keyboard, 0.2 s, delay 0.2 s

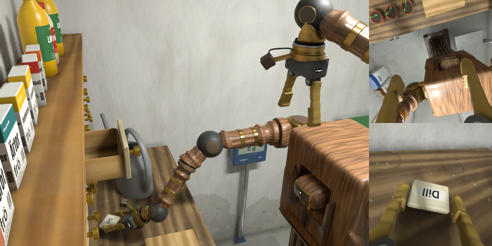R -274 870 961, -85 45 28, 32 0 95, 72. L 253 295 676, 0 100 0, -28 0 96, 100. Camera 915, 0 43 90, 100 0 0

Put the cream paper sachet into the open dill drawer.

R> d18 r31 w2 x3
